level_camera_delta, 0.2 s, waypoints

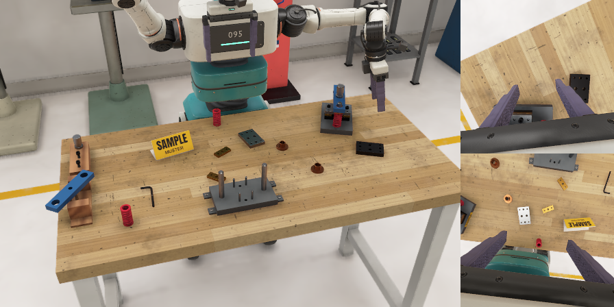R -8 645 1387, 0 100 0, -97 0 -23, 128. L 499 859 1452, 20 98 -3, -3 -2 -100, 78. Base. Camera 976, -1 59 80, 100 1 0

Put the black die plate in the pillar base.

R500501500 L483478486500511493500 B500500500
